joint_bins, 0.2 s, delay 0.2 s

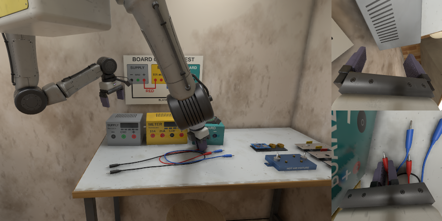R joints 16 18 -36 72 8 -67 61, 493 -229 17, 27 -15 -95, -49 -87 0, 11. L joints -6 8 -16 125 1 -108 -66, 352 187 204, 18 4 -98, -98 -10 -18, 94. Torso joints 568. Base. Camera -263 -553 402, 79 55 -26, 57 -82 0

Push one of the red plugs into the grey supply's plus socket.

122 134 125 156 130 113 126 0 128 128 128 128 128 128 128 255 128 128 128 128
